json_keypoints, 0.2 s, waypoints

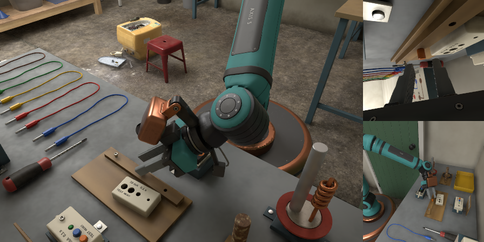R 692 -135 53, 25 -78 -57, 95 31 0, 28. Camera 1032 87 497, -71 -29 -64, -36 93 -1
{"arm": {"points": [661.7, -41.6, 121.5, 669.6, -142.4, 52.8, 714.8, -127.7, 52.8]}}

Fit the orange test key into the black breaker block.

{"arm": {"points": [664.3, -46.3, 109.3, 672.1, -147.2, 40.5, 717.4, -132.4, 40.5]}}
